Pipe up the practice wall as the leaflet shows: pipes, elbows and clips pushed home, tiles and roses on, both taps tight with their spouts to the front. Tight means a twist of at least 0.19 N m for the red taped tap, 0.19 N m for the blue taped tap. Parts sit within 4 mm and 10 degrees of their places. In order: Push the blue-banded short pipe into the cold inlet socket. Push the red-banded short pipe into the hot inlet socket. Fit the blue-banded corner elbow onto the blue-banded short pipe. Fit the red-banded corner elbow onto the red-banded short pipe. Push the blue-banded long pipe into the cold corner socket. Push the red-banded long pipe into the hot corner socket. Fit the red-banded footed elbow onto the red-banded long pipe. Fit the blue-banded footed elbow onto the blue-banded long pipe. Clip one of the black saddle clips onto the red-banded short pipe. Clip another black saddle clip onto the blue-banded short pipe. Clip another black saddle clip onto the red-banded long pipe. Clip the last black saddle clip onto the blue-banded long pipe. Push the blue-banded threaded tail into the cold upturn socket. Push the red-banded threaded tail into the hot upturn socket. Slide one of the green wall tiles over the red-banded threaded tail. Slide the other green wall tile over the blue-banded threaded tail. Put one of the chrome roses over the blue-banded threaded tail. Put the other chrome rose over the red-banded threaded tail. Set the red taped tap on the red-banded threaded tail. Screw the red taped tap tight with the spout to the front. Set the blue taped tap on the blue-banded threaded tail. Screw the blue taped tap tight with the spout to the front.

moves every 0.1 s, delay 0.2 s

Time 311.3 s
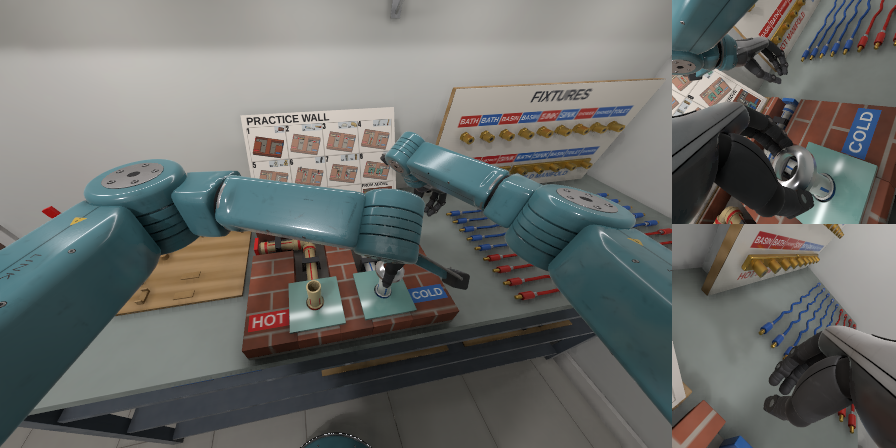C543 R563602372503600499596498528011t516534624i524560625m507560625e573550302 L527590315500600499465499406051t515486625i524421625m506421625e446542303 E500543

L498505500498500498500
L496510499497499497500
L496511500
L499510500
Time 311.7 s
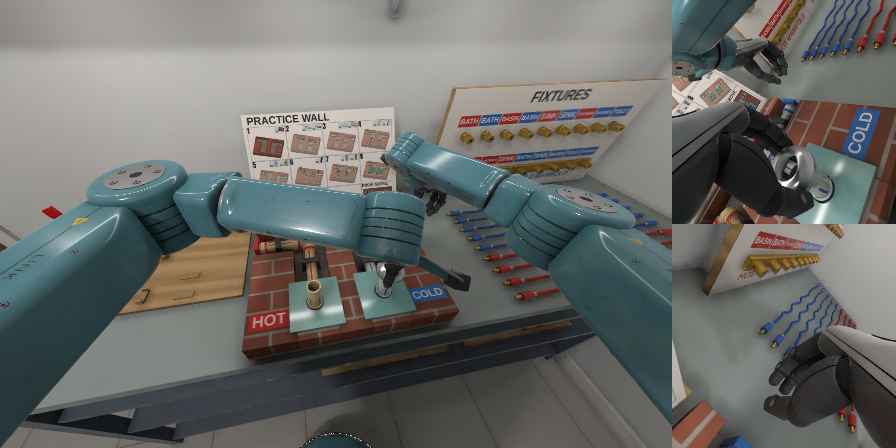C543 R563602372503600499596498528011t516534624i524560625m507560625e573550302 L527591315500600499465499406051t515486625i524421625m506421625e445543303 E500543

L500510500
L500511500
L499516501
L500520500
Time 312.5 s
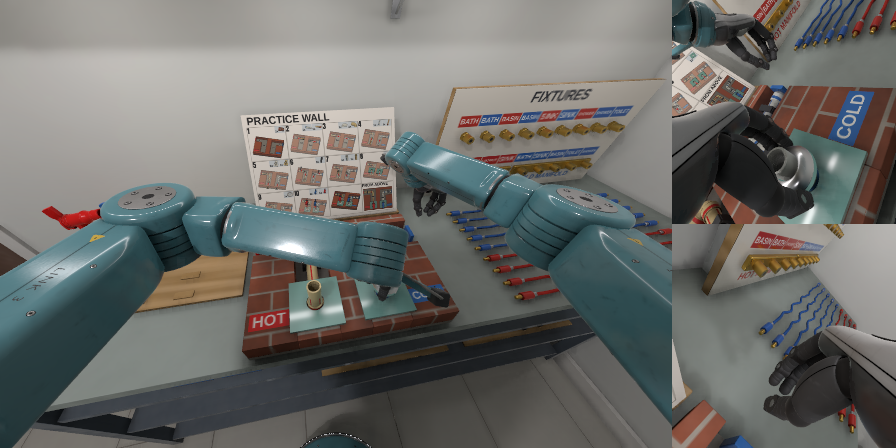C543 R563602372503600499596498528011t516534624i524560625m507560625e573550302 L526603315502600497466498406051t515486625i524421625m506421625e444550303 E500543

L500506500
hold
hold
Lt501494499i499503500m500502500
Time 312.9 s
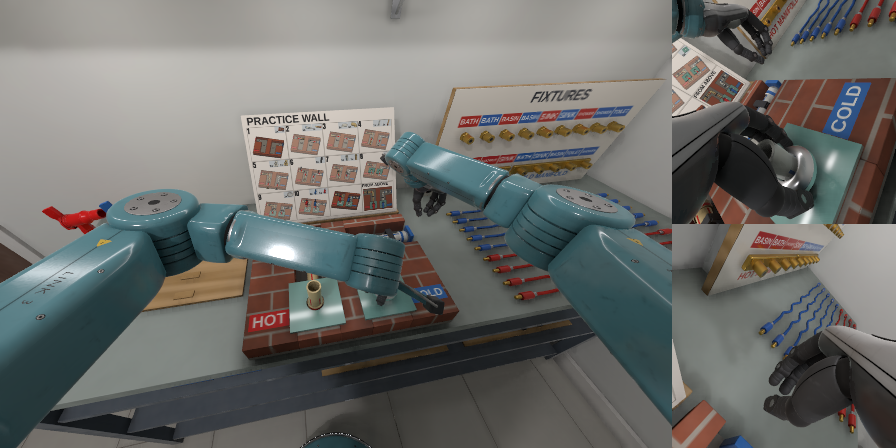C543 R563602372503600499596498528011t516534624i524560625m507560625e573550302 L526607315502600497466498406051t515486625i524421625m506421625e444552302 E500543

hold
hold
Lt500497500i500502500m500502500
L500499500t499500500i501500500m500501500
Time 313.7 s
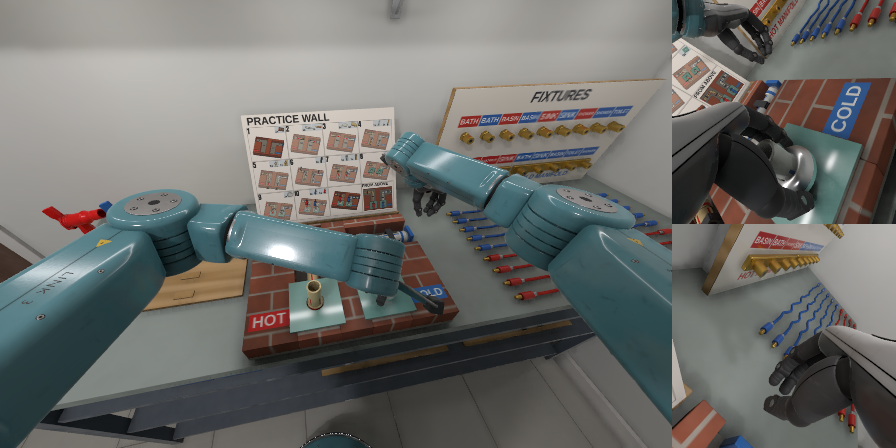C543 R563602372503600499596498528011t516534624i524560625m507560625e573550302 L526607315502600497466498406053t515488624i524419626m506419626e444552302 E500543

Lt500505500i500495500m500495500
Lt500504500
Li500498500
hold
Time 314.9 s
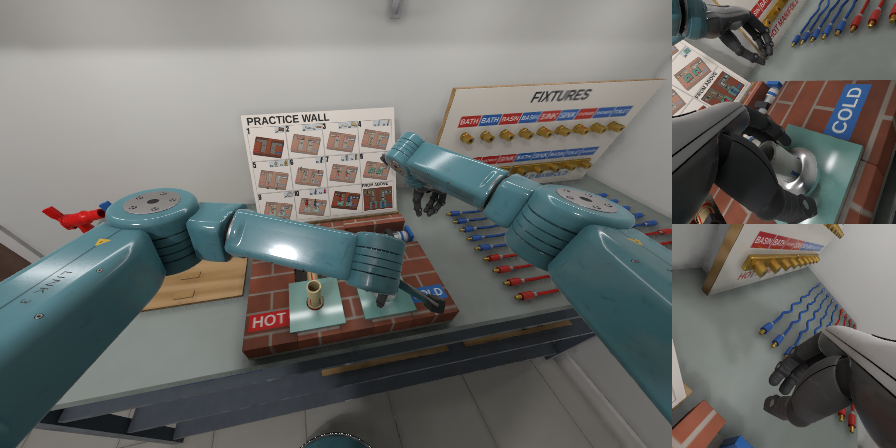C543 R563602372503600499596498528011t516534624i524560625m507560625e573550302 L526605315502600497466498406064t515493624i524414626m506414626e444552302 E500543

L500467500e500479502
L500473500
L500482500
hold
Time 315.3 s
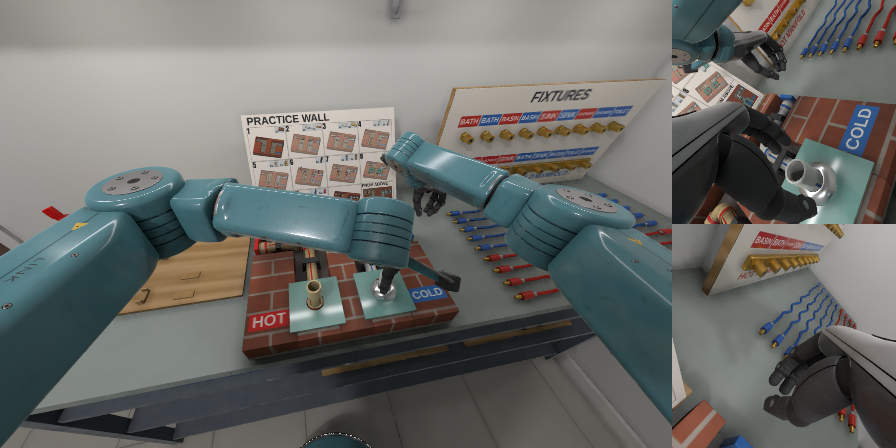C543 R563602372503600499596498528011t516534624i524560625m507560625e573550302 L526592315502600497466498406064t515493624i524414626m506413626e443545303 E500543

L500498500
hold
hold
L485501503500501500500t500501500i500499500m500499500
L467502505
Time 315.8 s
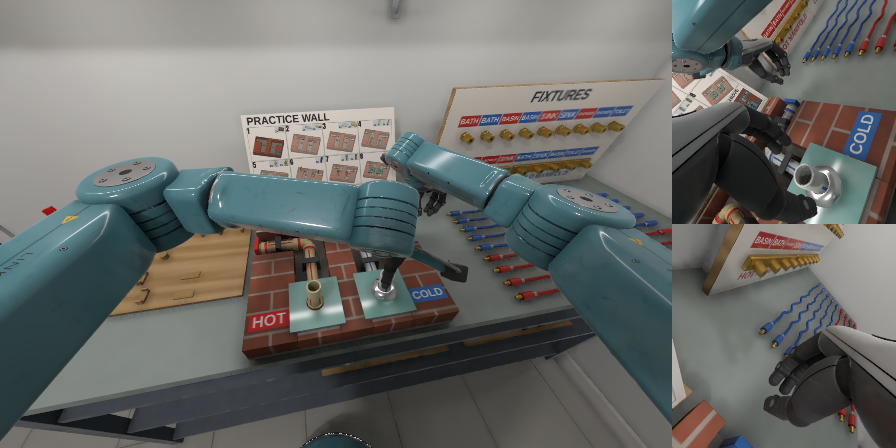C543 R563602372503600499596498528011t516534624i524560625m507560625e573550302 L526588315502600497466498406064t515493624i524414626m506413626e444542303 E500543

L452502508500501500500
L444502509500502501500e442500491
L439503510500502501500e437499485
L438504510500502500500e438500479
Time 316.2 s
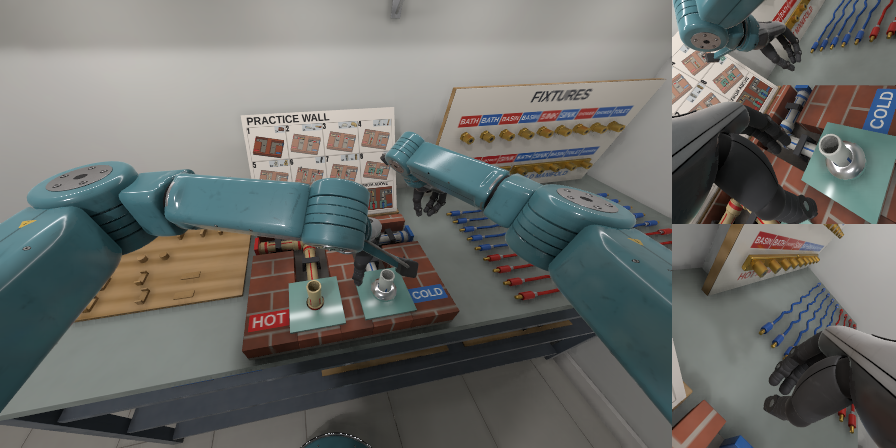C543 R563602372503600499596498528011t516534624i524560625m507560625e573550302 L511589317502600497465498406066t515494624i524413626m506413626e431543303 E500543

L439505510500502500500e439502473
L439506510500502501500e443502468
L439509509500502501500e447502463
L439511509
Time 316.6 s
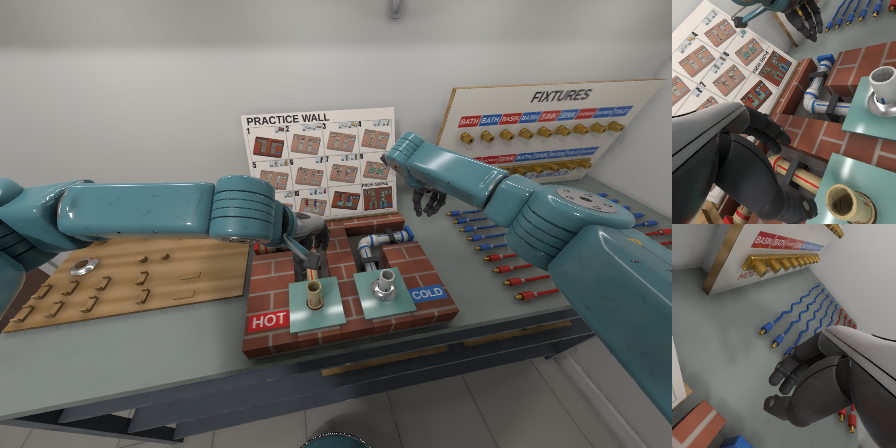C543 R563602372503600499596498528011t516534624i524560625m507560625e573551302 L485591322502600498462499408066t515494624i524413626m506413626e404543294 E500543

L440512510500501500500
L440512510500502500500
L440512510500502501500
L440512510500502501500
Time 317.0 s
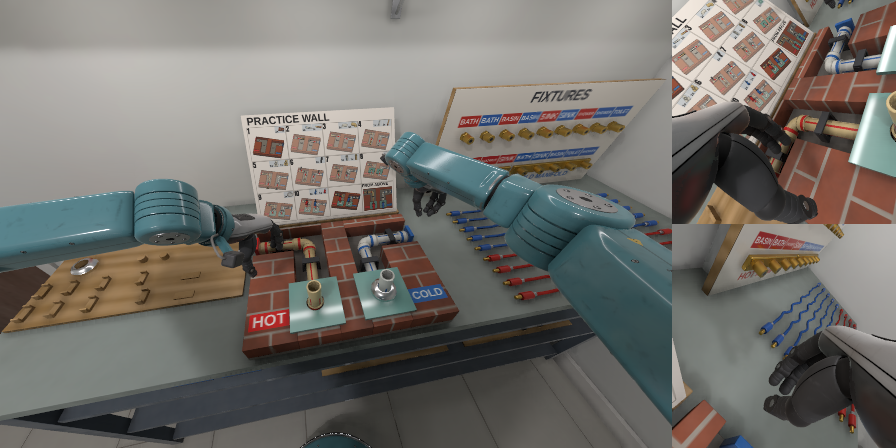C543 R563602372503600499596498528011t516534624i524560625m507560625e573550302 L459595326502600498459499409066t515494624i524413626m506413626e383545277 E500543

L440513510
L439513510501502500500
L439513510
L440512510500502501500
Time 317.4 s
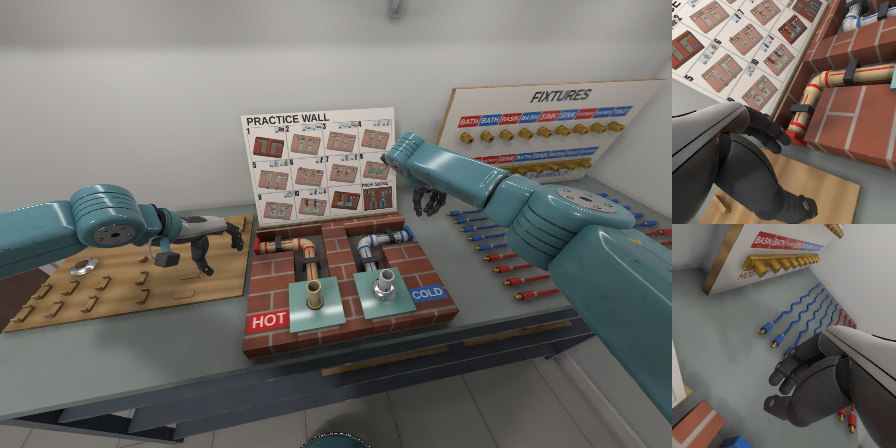C543 R563602372503600499596498528011t516534624i524560625m507560625e573550302 L433601330501600498457499410066t515494624i524413626m506413626e372545259 E500543

L440512510500502501500
L440512510e496496488
L441512509501502501500
L444511509
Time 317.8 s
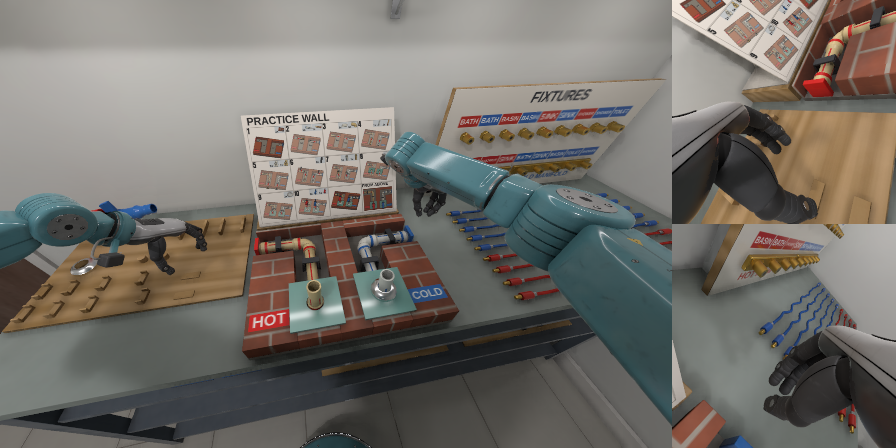C543 R563602372503600499596498528011t516534624i524560625m507560625e573550302 L407606334501600498455499411066t515494624i524413626m506413626e368545249 E500543

L455510507500502500500
L469507505
L484503503
hold
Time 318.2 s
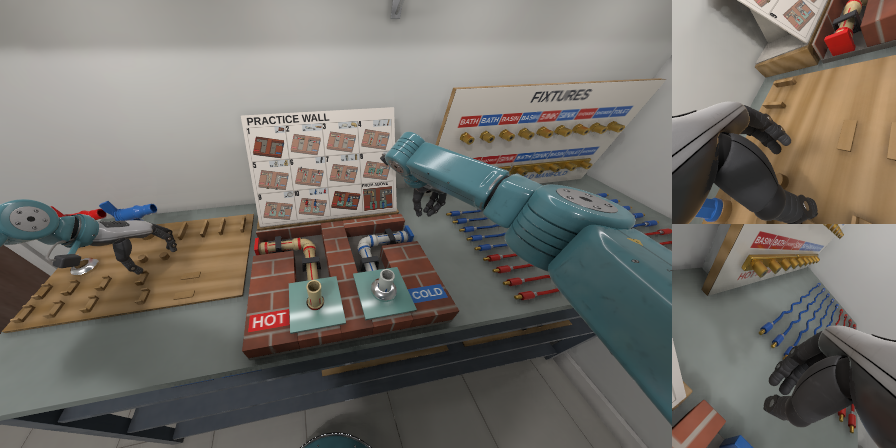C543 R563602372503600499596498528011t516534624i524560625m507560625e573550302 L386610337502600499453500412066t515494624i524413626m506413626e368545248 E500543

hold
hold
B500504500
B500514500
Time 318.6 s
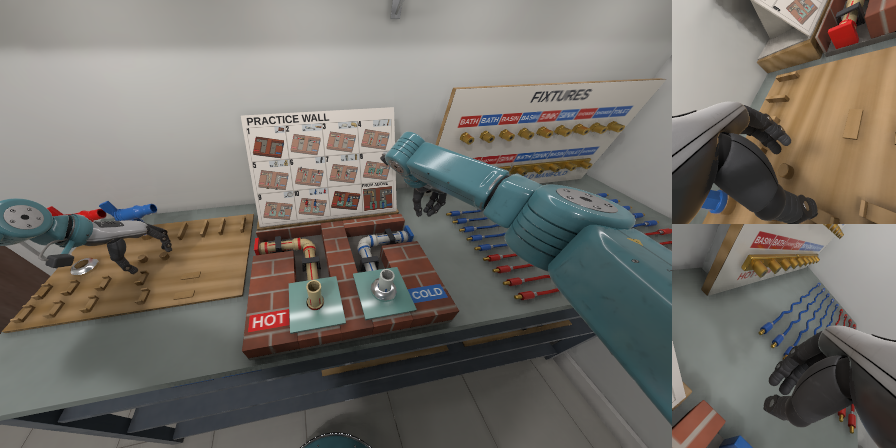C543 R563602372503600499596498528011t516534624i524560625m507560625e573550302 L383611338501600499452500412066t515494624i524413626m506413626e368545249 E500543

B501527501
B502540501
B502550502
B502557502
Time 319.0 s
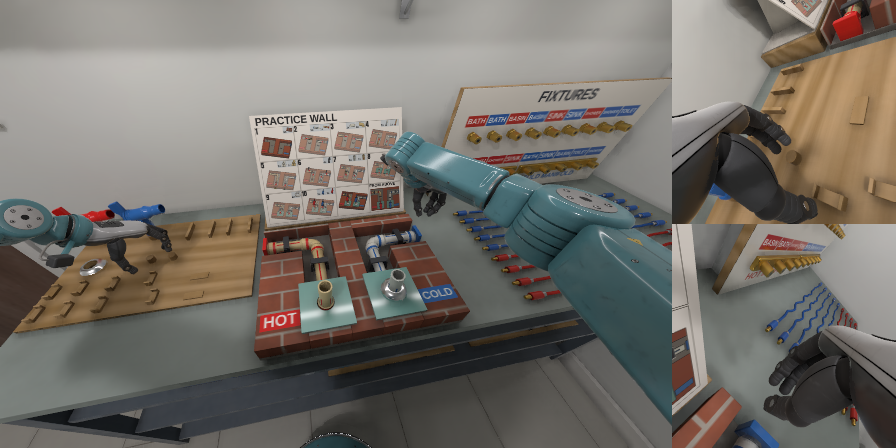C543 R563602372502600499596498528011t516534624i524560625m507560625e575550302 L383611338501600499452499412066t515494624i524413626m506413626e370545249 E500543

B502559502
B501557501
B501551501
B501542501
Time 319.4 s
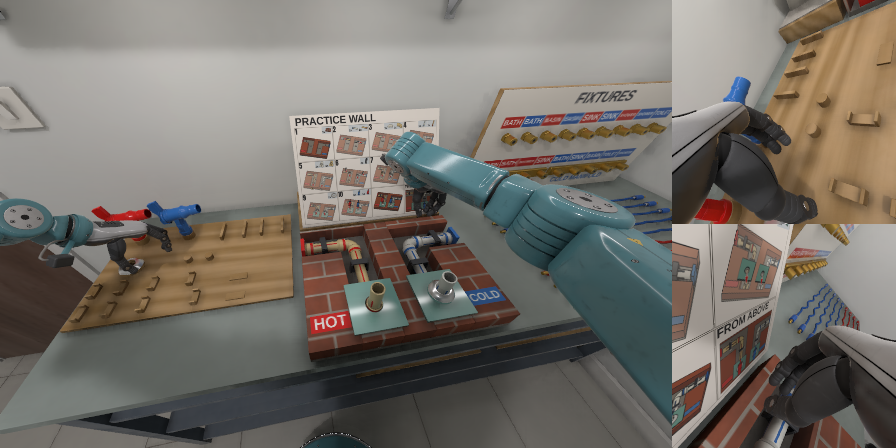C543 R563602372503600499596498528011t516534624i524560625m507560625e577550302 L384611338501600499452500412066t515494624i524413626m506413626e371545249 E500543

B501531501
B501518501
hold
hold
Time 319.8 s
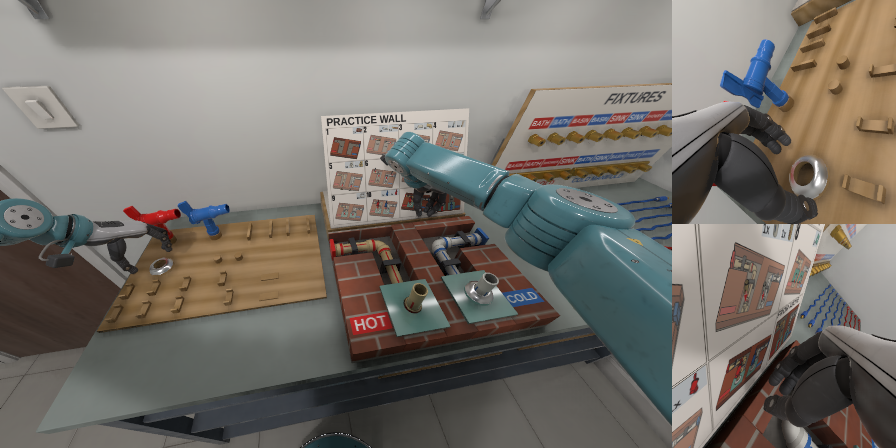C543 R563602372503600499596497528011t516534624i524560625m507560625e575550302 L384611338501600499452500412066t515494624i524413626m506413626e370545249 E500543

hold
hold
hold
hold
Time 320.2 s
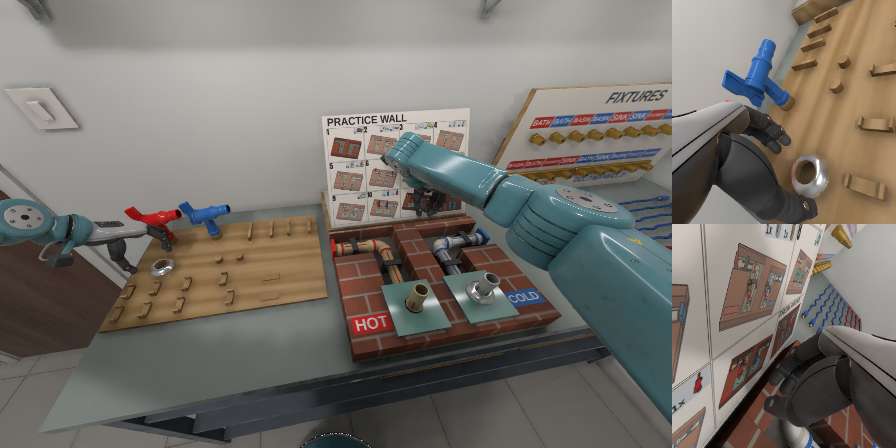C543 R563602372503600499596498528011t516534624i524560625m507560625e573550302 L383611338501600499452500412066t515494624i524413626m506413626e368545249 E500543

hold
L503503502
L504507504500501500500
L504513503
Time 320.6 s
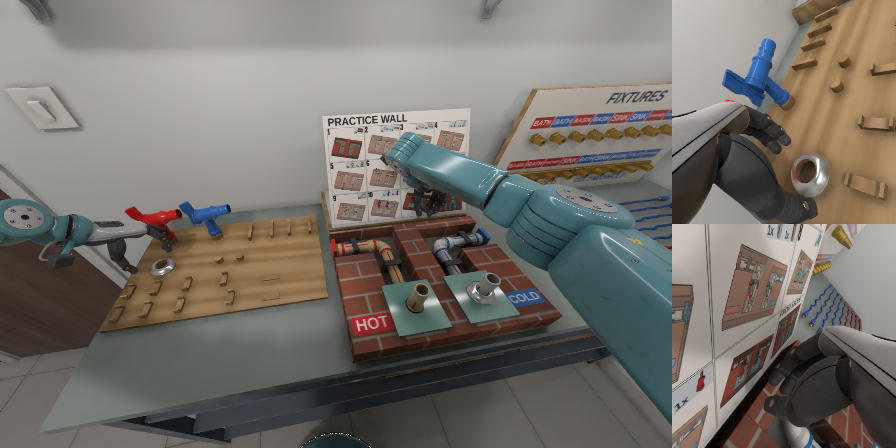C543 R563602372503600499596498528011t516534624i524560625m507560625e573550302 L384611338501600499452500412066t515494624i524413626m506413626e368545249 E500543

L502518501
L500520500
L500518500
L501511500
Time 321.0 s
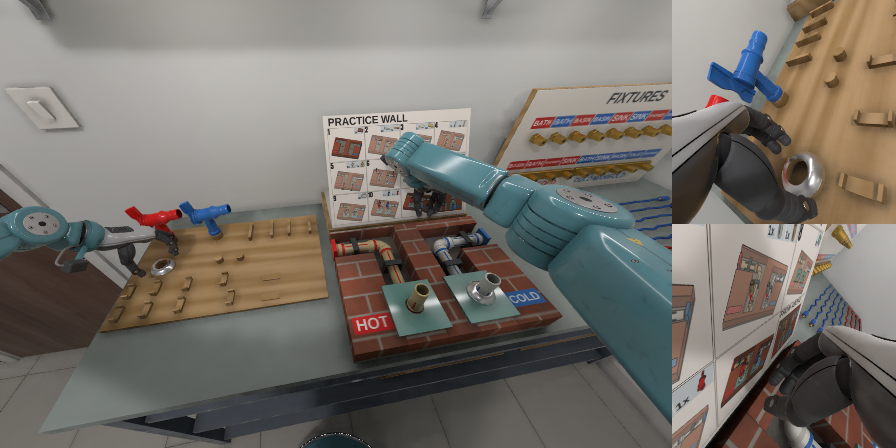C543 R563602372503600499596498528011t516534624i524560625m507560625e573550302 L385617339501600499452499412066t515494624i524413626m506413626e369547251 E500543

L500504500
hold
hold
hold
L500500500t500497500i500502500m500503500
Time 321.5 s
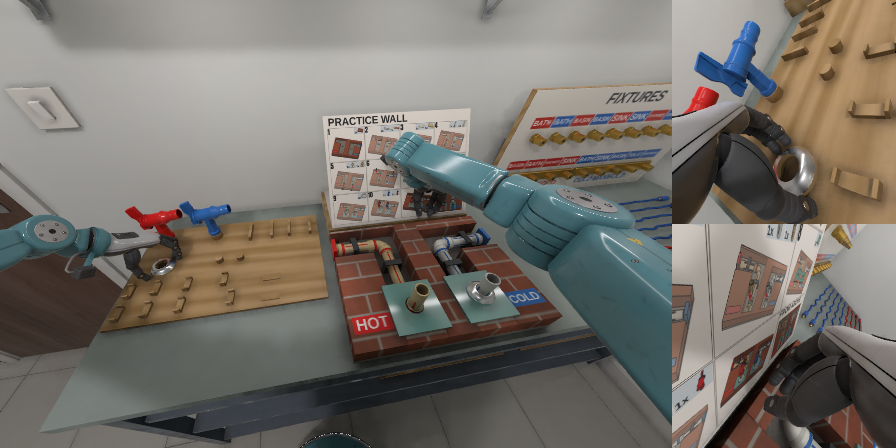C543 R563602372503600499596498528011t516534624i524560625m507560625e573550302 L385621339501600499452500412066t515494624i524413626m506413625e369549252 E500543

Lt500495500i500504500m500505500
Lt500495500i500504500
Lt500495500i500504500m500505500
Lt500496500i500505500m500505500
Lt500496500i500505500m500505500
Lt500501500i500505500m500501500
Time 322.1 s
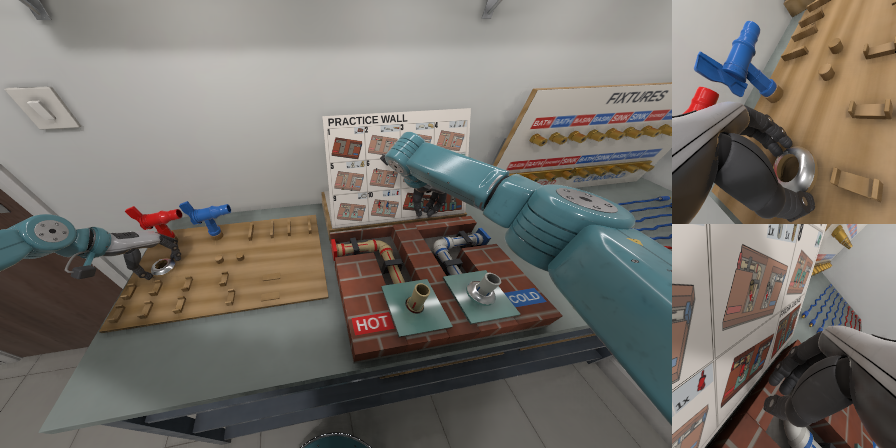C543 R563602372503600499596498528011t516534624i524560625m507560625e573550302 L385621339501600499452500412055t515488624i524418626m506419625e369549252 E500543

Lt500499500i500501500
Lt500498500m500501500
Lt500497500
Lt500497500
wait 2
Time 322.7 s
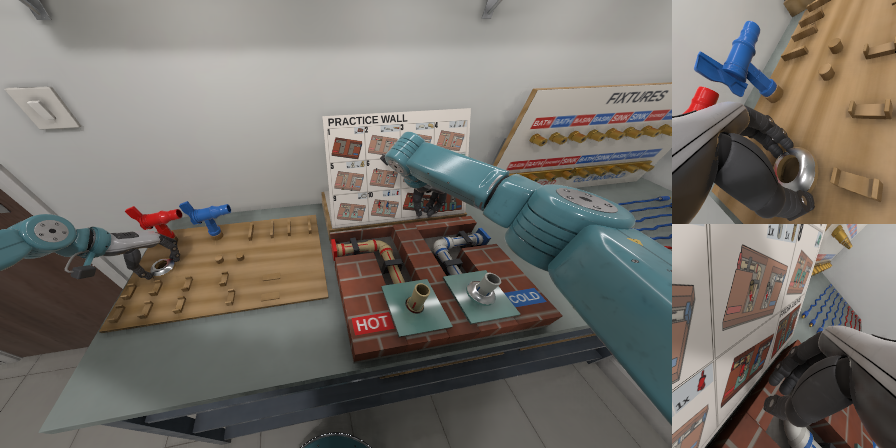C543 R563602372503600499596498528011t516534624i524560625m507560625e573550302 L385621339501600499452500412052t515488625i524421626m506420625e369549252 E500543

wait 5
L500496499
L500491499
L501483500
L503479502
L507475505500501500500
L510474507
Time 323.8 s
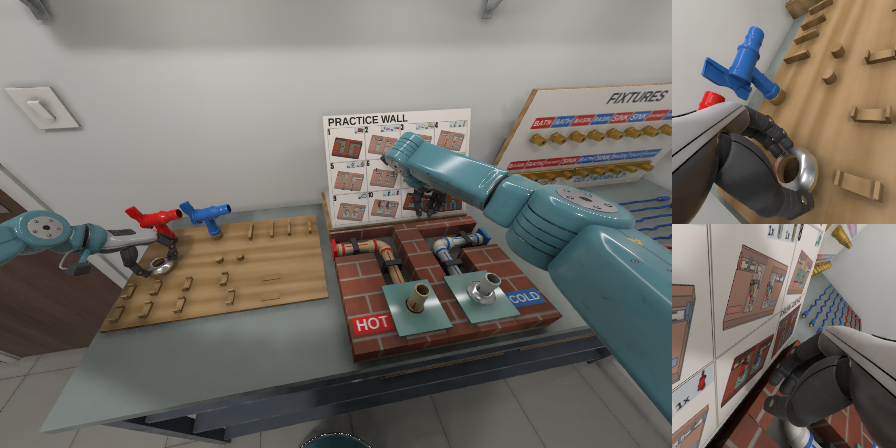C543 R563602372503600499596498528011t516534624i524560625m507560625e573550302 L385617339501600499452500412052t515487625i524421626m506420626e369547251 E500543

L513473508500502500500
L514473508
L514473509500501499500
L514473509500502499500
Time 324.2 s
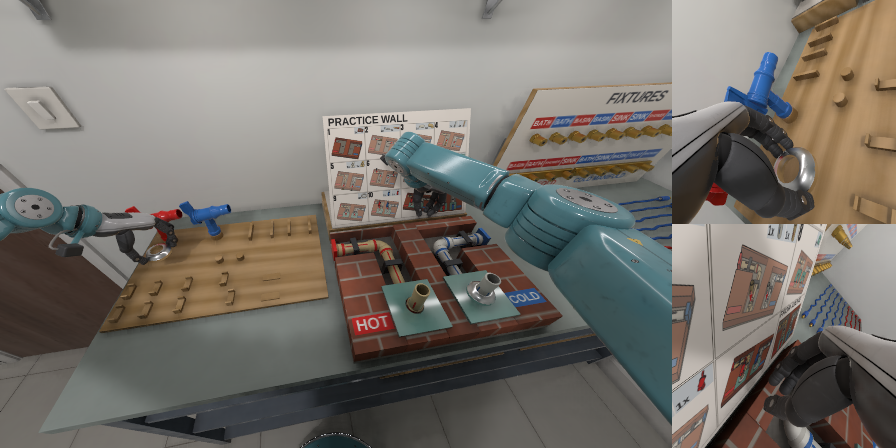C543 R563602372503600499596498528011t516534624i524560625m507560625e573550302 L389606341501600499450500413052t515487625i524421626m506420626e369545252 E500543

L513474509
L514475509500502500500e504491511
L517477511500502500500
L520481513500502500500
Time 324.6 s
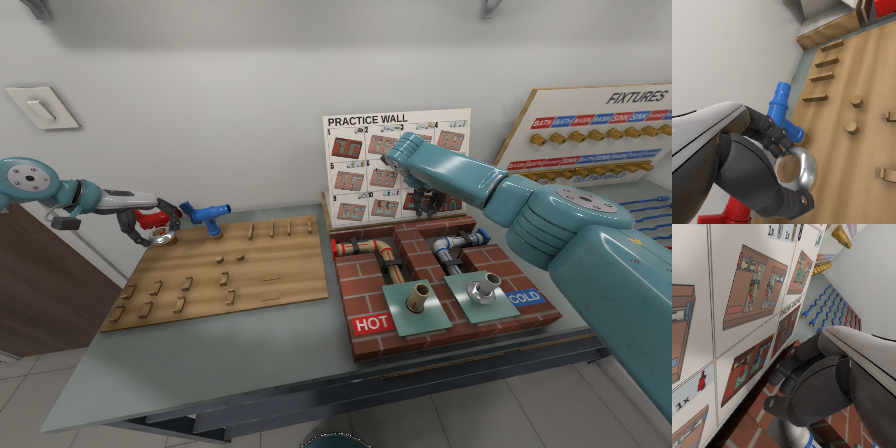C543 R563602372503600499596498528011t516534624i524560625m507560625e573550302 L395594345501600499448500414052t515487625i524421626m506420626e370543256 E500543

L523486514500502500500
L524490515500503500500
L525494516500503500500
L526498517500503500500
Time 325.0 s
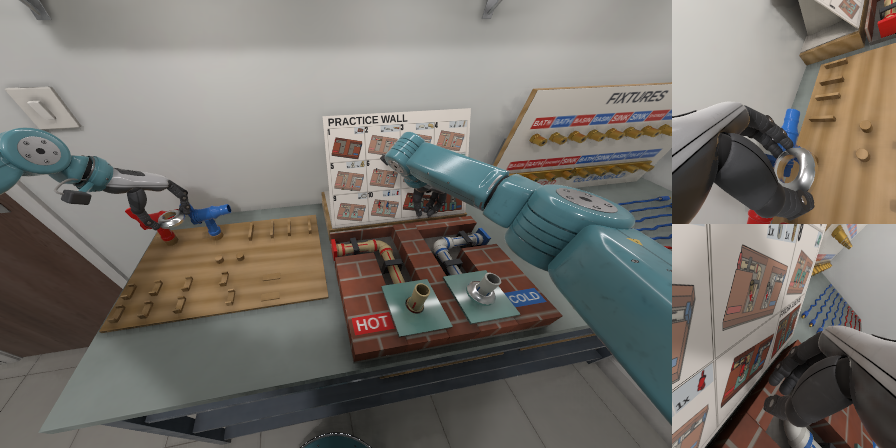C543 R563602372503600499596498528011t516534624i524560625m507560625e573550302 L403586350501600499446500416052t515487625i524421626m506420626e373540262 E500543

L526501517500503500500
L526503516500503500500
L526504516500503500500
L526505517500503500500
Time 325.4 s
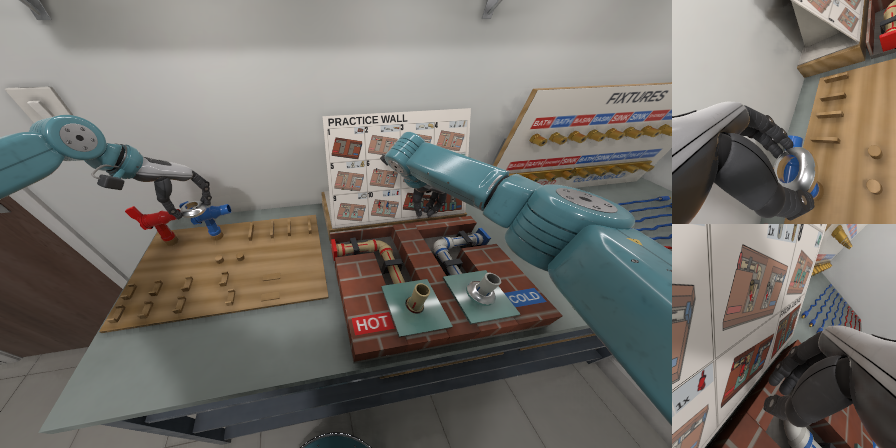C543 R563602372503600499596498528011t516534624i524560625m507560625e573550302 L414585357501600499442500419052t515487625i524421626m506420626e378540271 E500543

L526505517500503500500e518499520
L526505516500503500500e519499520
L525507516501503500500e519502518
L523511514e518505517
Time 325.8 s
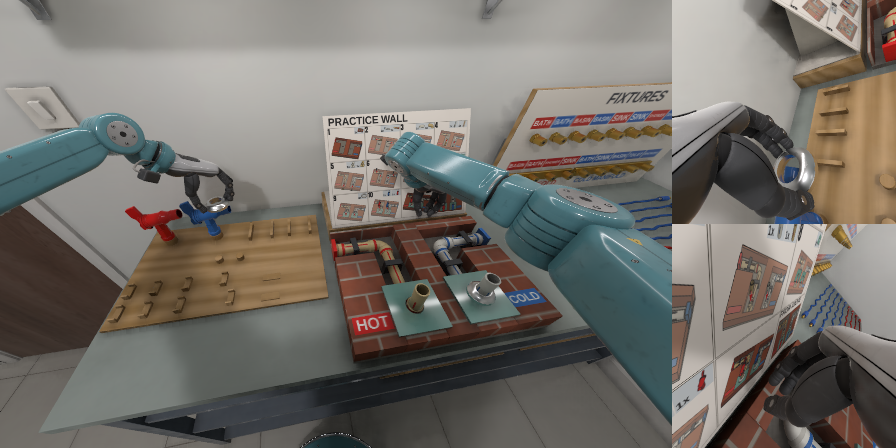C543 R563602372503600499596498528011t516534624i524560625m507560625e573550302 L425587364501600498438499421052t515487625i524421626m506420626e386541280 E500543

L516519510500502500500e514508511
L509526506
L503530503
L501531500
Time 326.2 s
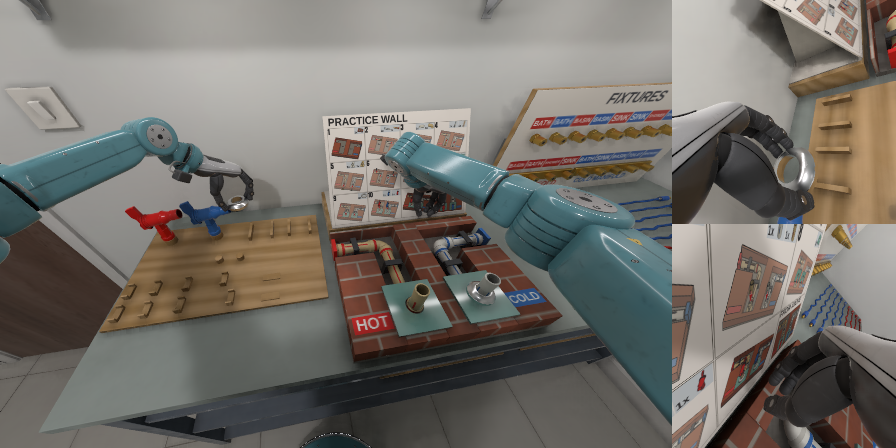C543 R563602372503600499596498528011t516534624i524560625m507560625e573550302 L434592370501600498435499424052t515487625i524421626m506420626e393543287 E500543

L500531499
L500530500
L500528500
L500524500
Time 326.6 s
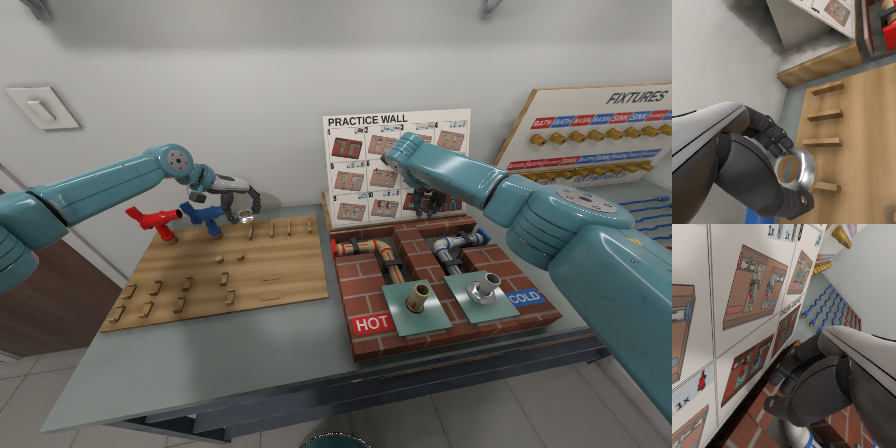C543 R563602372503600499596498528011t516534624i524560625m507560625e573550302 L435605371501600498435499424052t515487625i524421626m506420626e395549288 E500543

L500514500
L499505500
hold
hold
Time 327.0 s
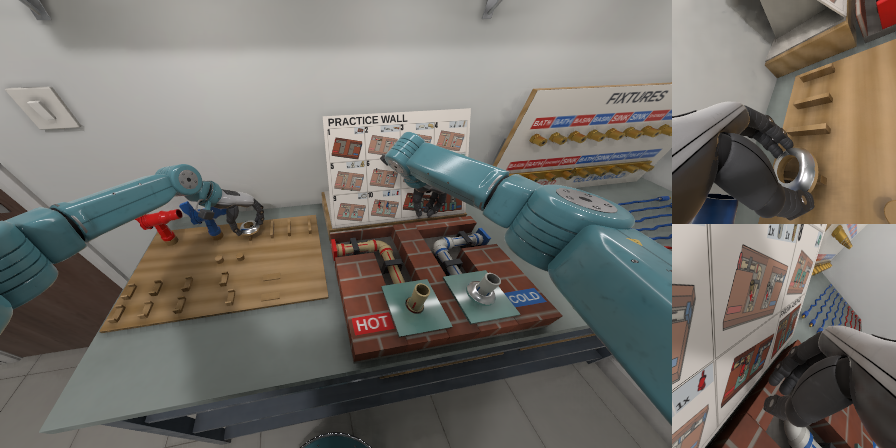C543 R563602372503600499596498528011t516534624i524560625m507560625e573550302 L435615371501600498435499424052t515487625i524421626m506420626e397554288 E500543

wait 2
L500503500
L500506501500500501500t501498500
L500505501t500499500
L500503500500500501500t500501500i500499500m500499500
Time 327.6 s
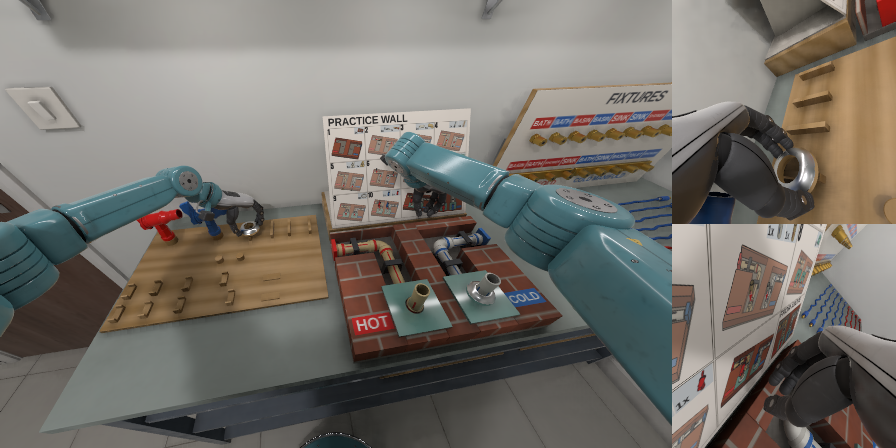C543 R563602372503600499596498528011t516534624i524560625m507560625e573550302 L435616371501600498435499424052t515487625i524421626m506420626e397554288 E500543

Lt500502500i500498500m500498500
Lt500502500i500497500m500497500
Lt500503500i500497500m500497500
Li500496500m500496500
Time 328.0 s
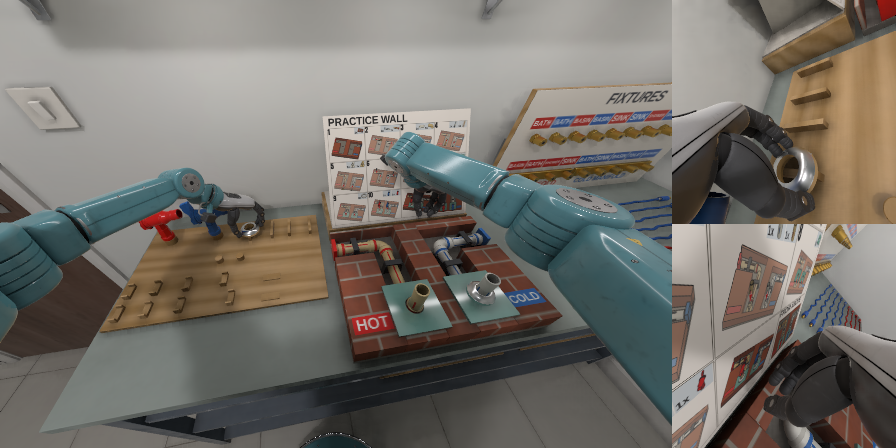C543 R563602372503600499596498528011t516534624i524560625m507560625e573550302 L435617371500600498435498424055t515489625i524419626m506419625e397555288 E500543

L500501500501500500500
L499503499502500499500t500497500i499503500m500504500
Lt500495500
Lt500495500i500504500m500505500
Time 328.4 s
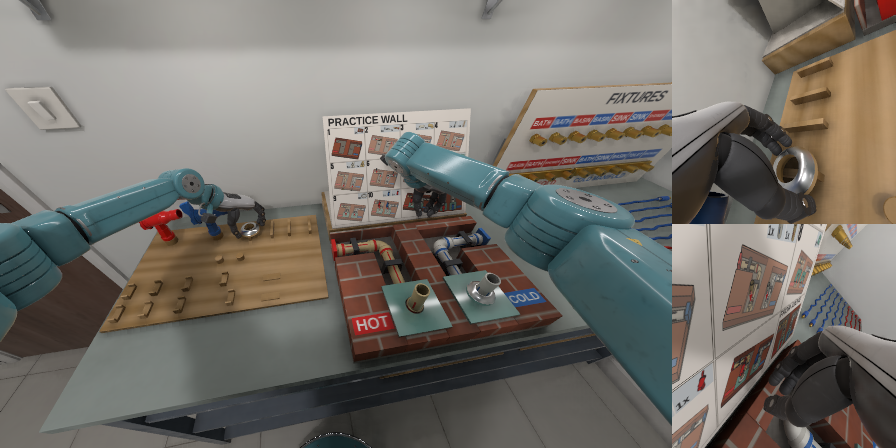C543 R563602372503600499596498528011t516534624i524560625m507560625e573550302 L435617371500600499435499424061t515491625i524415626m506415625e397555288 E500543

Lt500496500i500505500m500505500
Lt500501500i500505500m500501500
Lt500500499i500501500
Lt500498500m500501500
Lt500496500
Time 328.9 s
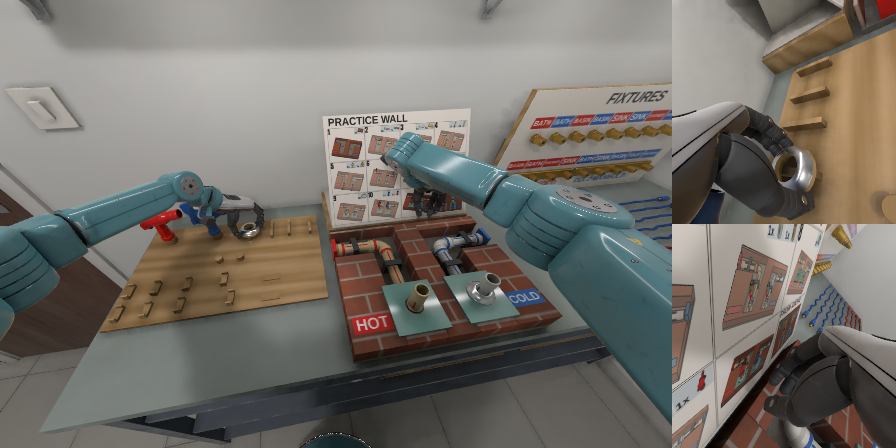C543 R563602372503600499596498528011t516534624i524560625m507560625e573550302 L435618371501600500435500424052t515488625i524421626m506421626e396556287 E500543

Lm500502499
hold
hold
hold
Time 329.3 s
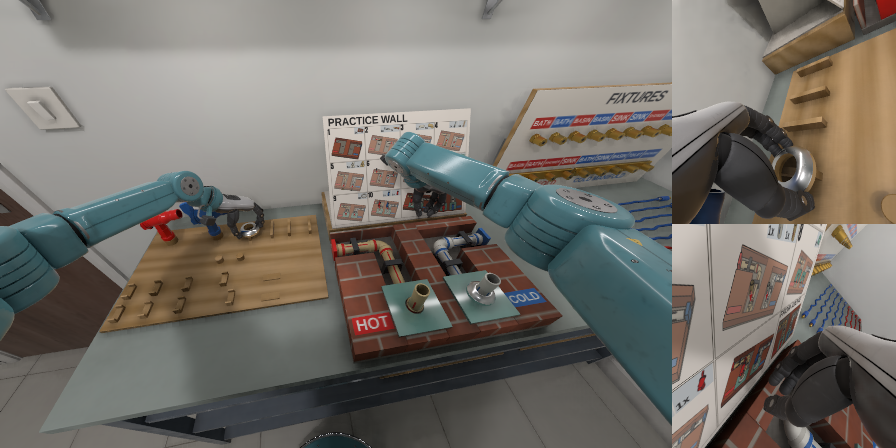C543 R563602372503600499596498528011t516534624i524560625m507560625e573550302 L435618371501600500435500424053t515488624i524420626m506421626e396556287 E500543

R514498492 L501492499t500494500i500502500m500503500e497492500
R530496484 L502482497i500503500
R546495476500500501500 L505471494
R553494471 L506464493
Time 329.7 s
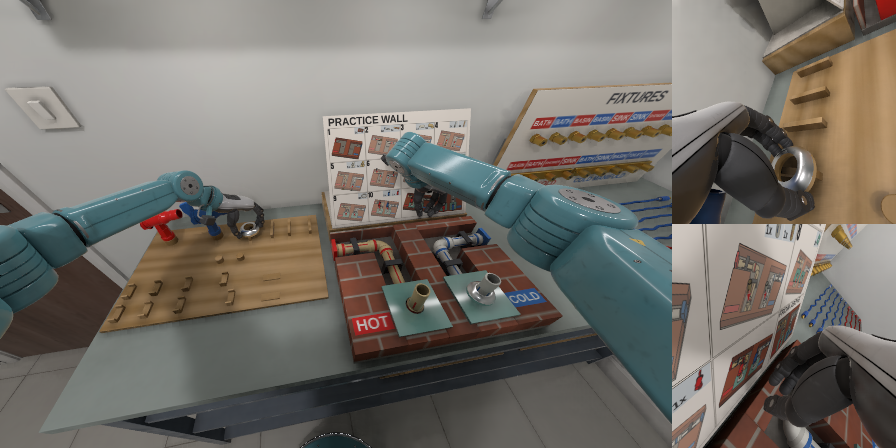C543 R565602371503600499596498528011t516534624i524560625m507560625e577550301 L435616371501600500435500424052t515488625i524421626m506421625e396554287 E500543

R556493469500500501500 L504456495
R556493469500500501500e554495465 L503453497
R556493470500500502500e548492464 L510462493
R553494472e541492463 L521475488500498500500
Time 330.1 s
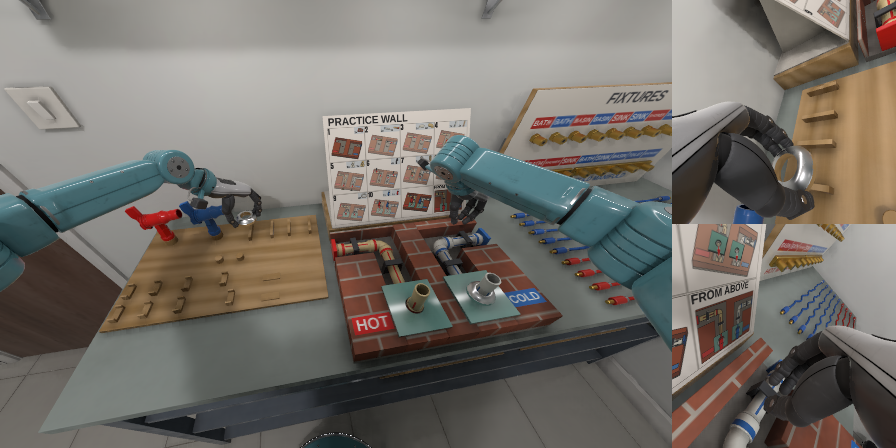C543 R586599360502600500596498528011t516534624i524560625m507560625e601551291 L437601368500600500435500424051t515487625i524421626m506421626e392547286 E500543

R543495477 L534489481500497500500
R530496484 L543496475500496500500e500490500
R515498492 L548500472499495500500e504491503
R505499497 L549500472499495499500e508492507
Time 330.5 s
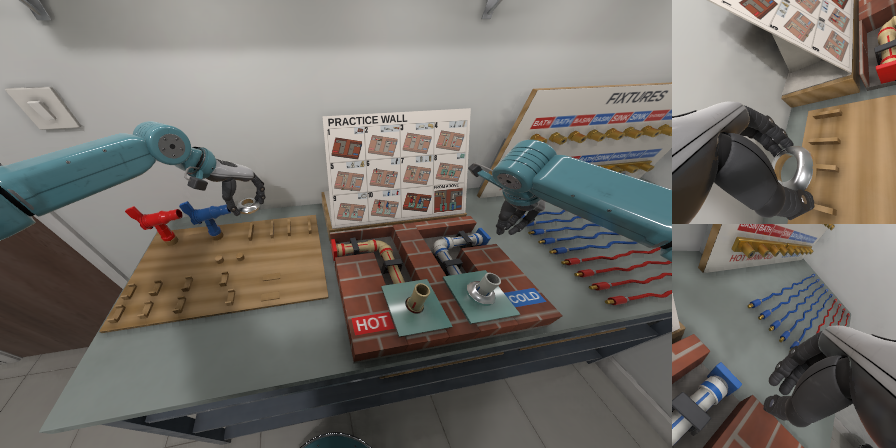C543 R608596348500600500596500528011t516534624i524560625m507560625e618548276 L445590364500600500437501422051t515487625i524421626m506421626e391541285 E500543

L550501471500496499500
L550501471500496500500
L550499471500495500500
L550500471499495499500
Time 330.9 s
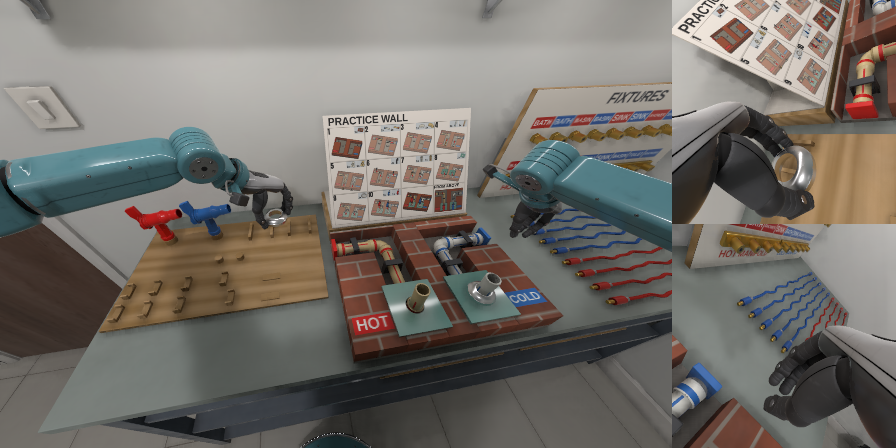C543 R612595345500600500596500528011t516534624i524560625m507560625e621547273 L466590351500600500442500418051t515487625i524421626m506421626e394537287 E500543

L550500471499495499500
L549501471500495500500e536496518
L549501471500495500500e540496517
L549500471500495499500e545498516
